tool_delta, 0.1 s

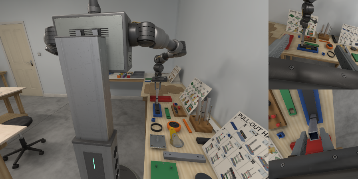R 226 388 1130, 0 100 0, -99 0 12, 32. L -216 165 1132, 98 15 -13, -13 0 -99, 110. Base. Camera 1353, -1 33 95, 100 2 0

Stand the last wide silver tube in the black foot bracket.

R509487459500500500503 L500500500 B500500500
